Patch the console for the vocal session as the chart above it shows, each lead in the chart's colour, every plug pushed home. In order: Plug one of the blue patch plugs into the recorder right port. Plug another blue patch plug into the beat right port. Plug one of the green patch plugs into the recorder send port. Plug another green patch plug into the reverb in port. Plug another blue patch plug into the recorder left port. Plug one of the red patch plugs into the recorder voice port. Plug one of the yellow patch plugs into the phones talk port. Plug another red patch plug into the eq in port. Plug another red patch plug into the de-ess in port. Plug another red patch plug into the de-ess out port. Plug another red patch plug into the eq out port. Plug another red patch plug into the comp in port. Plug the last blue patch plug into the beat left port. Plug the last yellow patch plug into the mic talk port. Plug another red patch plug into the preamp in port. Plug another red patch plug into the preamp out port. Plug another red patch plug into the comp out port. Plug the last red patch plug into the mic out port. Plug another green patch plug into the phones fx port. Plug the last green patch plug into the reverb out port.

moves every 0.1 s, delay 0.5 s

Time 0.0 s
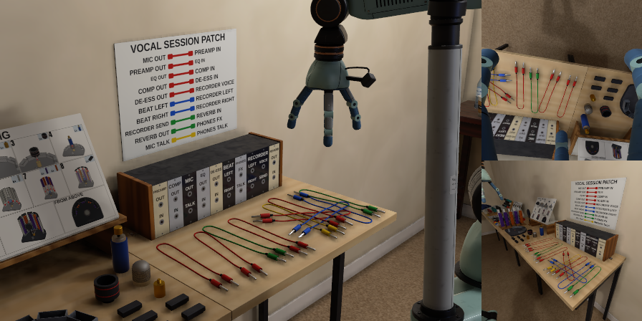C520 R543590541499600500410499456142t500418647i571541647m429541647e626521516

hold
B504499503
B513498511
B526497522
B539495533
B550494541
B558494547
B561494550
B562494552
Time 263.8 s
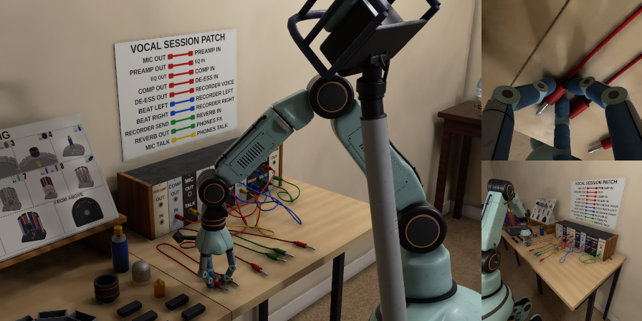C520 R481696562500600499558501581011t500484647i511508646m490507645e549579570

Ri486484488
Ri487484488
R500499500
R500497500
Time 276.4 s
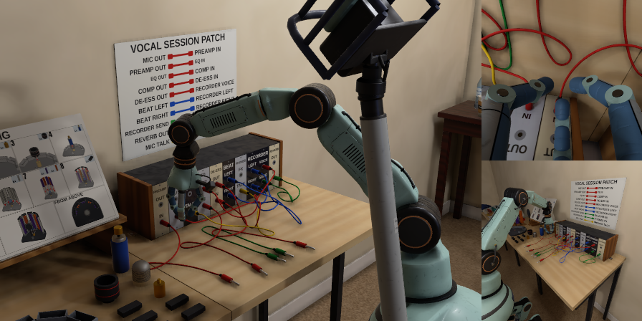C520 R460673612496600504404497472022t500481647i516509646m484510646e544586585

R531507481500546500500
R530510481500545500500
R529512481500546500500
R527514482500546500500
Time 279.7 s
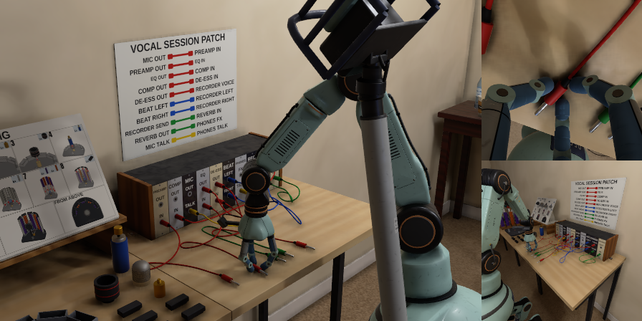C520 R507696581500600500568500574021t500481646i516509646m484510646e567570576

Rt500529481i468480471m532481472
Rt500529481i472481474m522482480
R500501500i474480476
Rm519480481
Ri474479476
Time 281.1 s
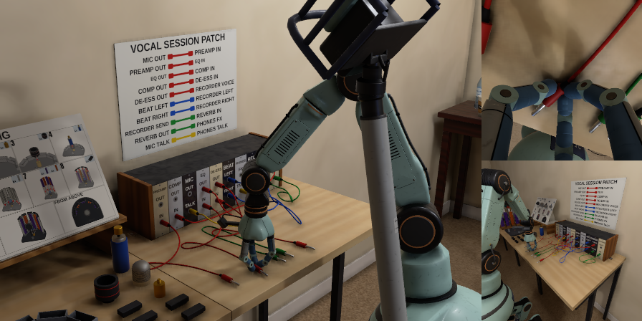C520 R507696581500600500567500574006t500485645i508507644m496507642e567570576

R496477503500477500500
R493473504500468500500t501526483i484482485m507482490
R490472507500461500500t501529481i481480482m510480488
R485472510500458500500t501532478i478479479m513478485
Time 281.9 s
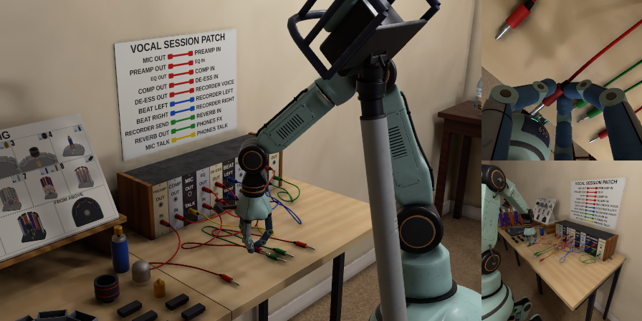C520 R504679583499600500523500597006t500485646i508506644m495506643e575567575

R471486516500454500500
R470490516500454500500t501530480i480478479m513477484
R469492517500454500500
R469494517500454500500
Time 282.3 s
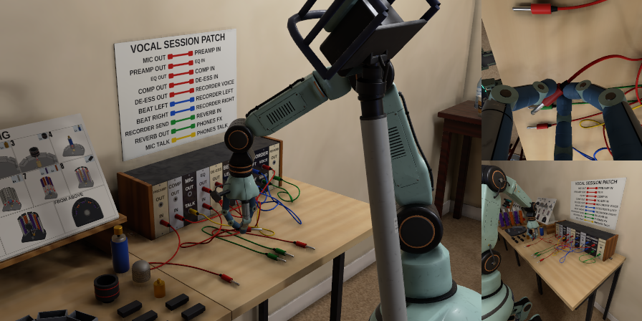C520 R495669589500600500457500590005t500485645i507506644m495506643e572568576

R468496517500454500500t501530479m512477484
R468499517500454500500
R469502518500454500500t501530479i481478480m511477485
R470504518500454500500
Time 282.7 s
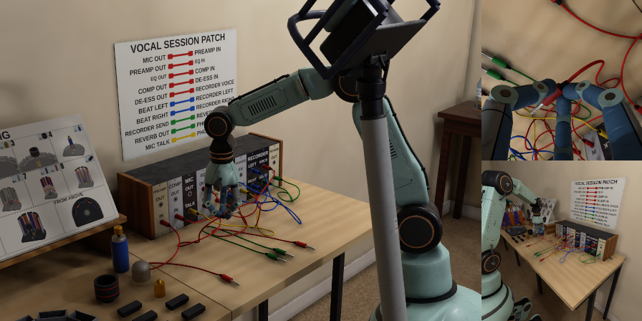C520 R482664596500600500409500542005t500485645i507506644m495506643e562573578

R471506517500455501500
R473508516500458501500t501530479i482478481m510476486
R477510515501465501500
R481511513501473500500t501530479i484478482m512476484
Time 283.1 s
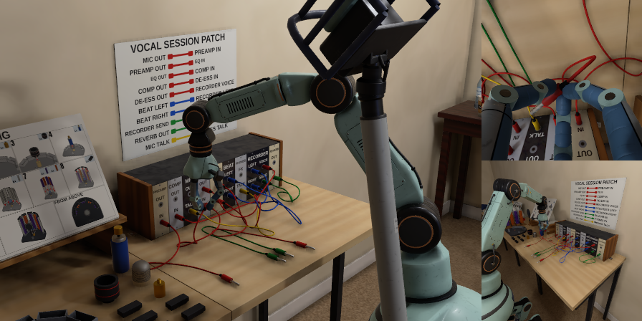C520 R468663604500600500403500474005t500485645i507506644m495506643e550581582

R485511511500482500500
R489510509500490501500
R492508508t501530479i486478482m511476484
R494506505
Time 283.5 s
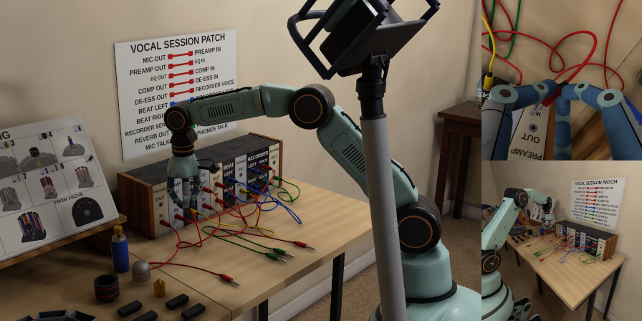C520 R457666611500600500436500423005t500485645i505505643m493505644e539592586

R496504503
R498502501t501530479i486477483m511476485
R499501501
hold
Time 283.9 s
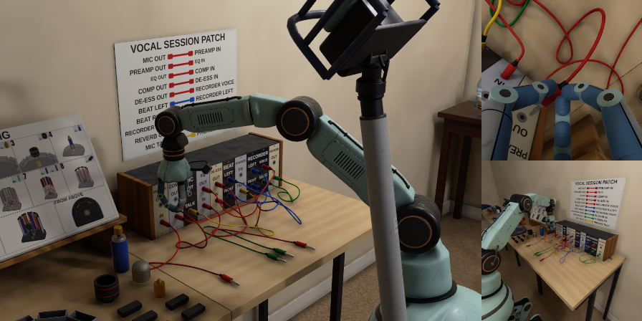C520 R451671615500600500451500413005t500485645i505505643m493505644e534599588

R500500500i487476483
hold
R499500500
R498501502500501500500
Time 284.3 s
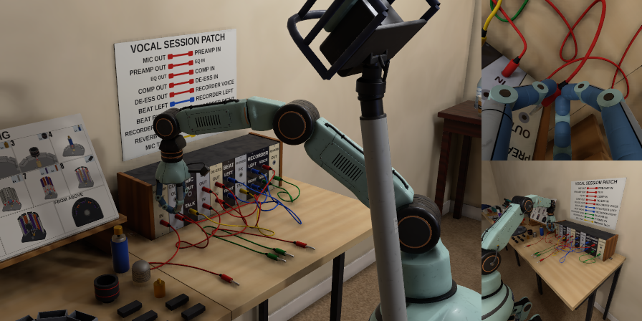C520 R450672616500600500451500413005t500485645i505505643m493505644e533600589

R497501504500502499500
R496500505
R496501504
R496501504i488477484
R496500504
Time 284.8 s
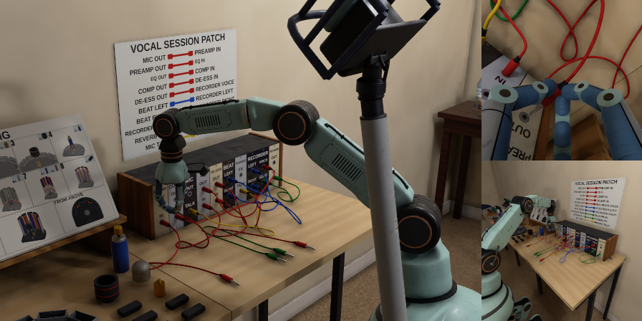C520 R450672617500600500450500413005t500485645i505505643m493505644e532601589

R496500504501500502500
R497500503503500504500
R498499502503500503500
hold
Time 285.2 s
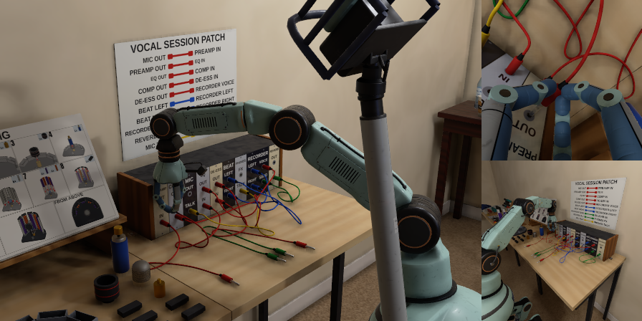C520 R448672618500600500449500414005t500485645i505505643m493505644e530604590

hold
Rt500531478m512476484
R500499500501500501500
R499499501504500504500
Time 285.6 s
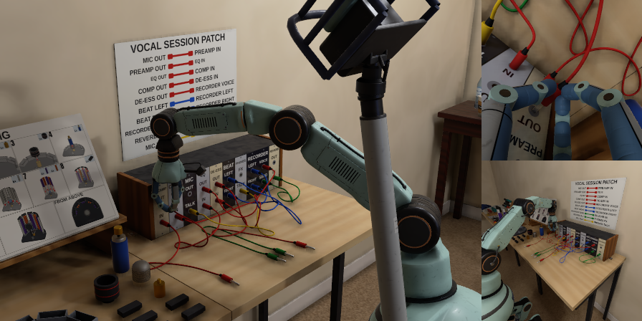C520 R447672620497600503449501414005t500485645i505505643m493505644e531603590

R497499503507500508500
R497499503509500510500
R496499504510500510500t500527482i486483486m514482485
R497499502507500507500t500512494i495492496m505491495
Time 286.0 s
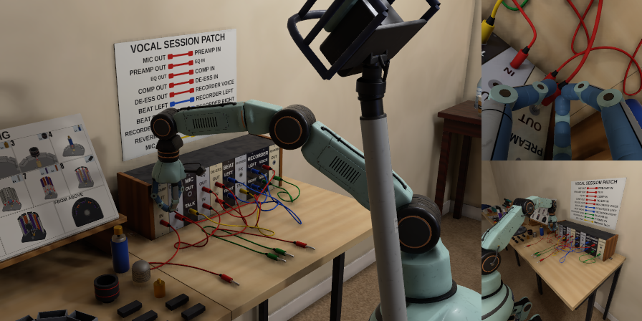C520 R447672620496600504449501414005t500485645i505505643m493505644e531603589

Rt500499501i501500500m499500500
Rt500495502i502501500m498501500
hold
R500502501
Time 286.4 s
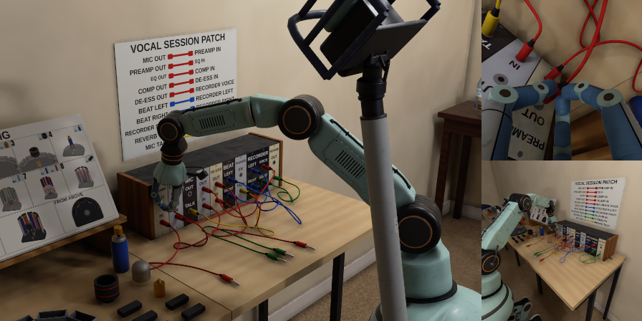C520 R445672621484598515449505414004t500486644i505505643m493506644e537595587

Rt500499500
R501502500504499504500
R503504499509498508500
R504504498511498510500i499498499
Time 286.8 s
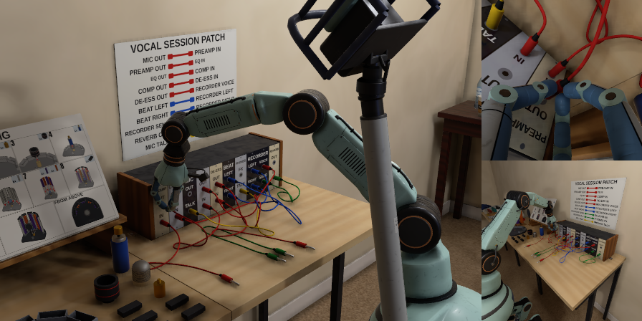C520 R445671622481597518448506415009t500483645i508507644m492506644e538593586

R503504498510499510500
R502502499506500507500
Ri501497500
hold
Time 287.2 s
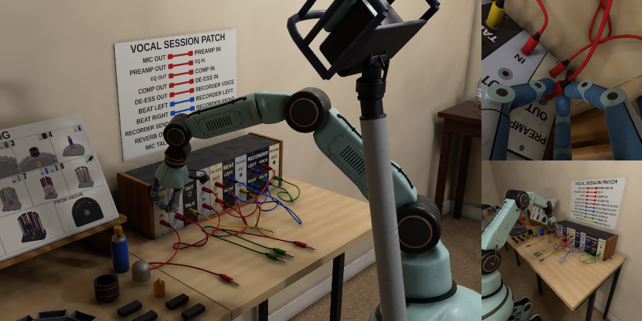C520 R445672622476594524449508414010t500482645i508508644m491507644e541589585

R500501500t500497501i505497503m499499502
Ri503498503m500498502
Ri502498503
Rt500502499i499498499m502498498
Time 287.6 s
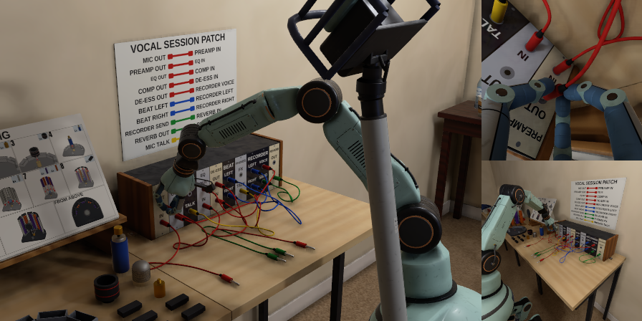C520 R446673621466588532449511415010t500482645i506508643m491507645e545585583

Rt500514494i485490489m516490488
Rt500524487i473483477m528483476
Rt500527484i470481472m531481471
Rt500522487i475484478m525483478
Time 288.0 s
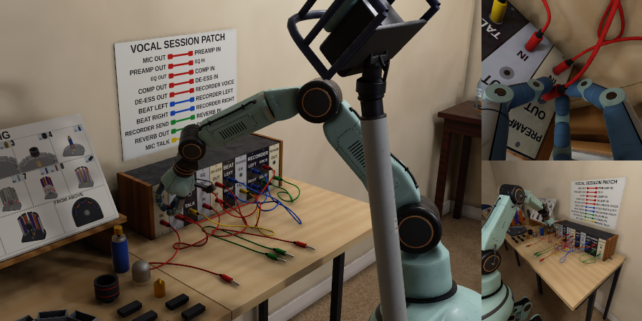C520 R446673621466589532449511415014t500479646i510507646m490507647e545585583

R499499501t500519490i479486483m521485483
R498499502t500522488i476484479m524483479
R497499503t500524485i473483475m527482475
R494499506t500526484i472482473m528481473
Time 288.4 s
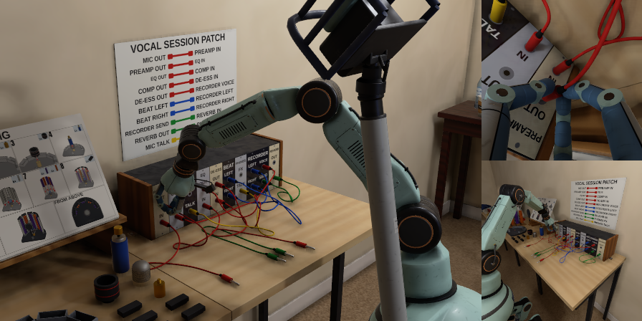C520 R446673621466589532449511415005t500483645i506505644m495506644e545585583

R491499508
R489499510
R488500512
R490500510
R494499506
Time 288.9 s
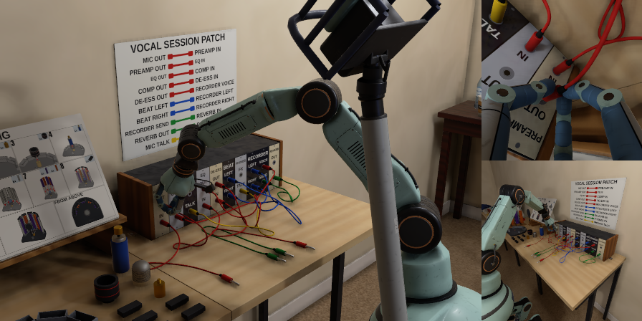C520 R445673622467589532448511415006t500484644i507506644m496506643e544586583

hold
hold
R498499502
R501499500t500524485i471482473m526481474
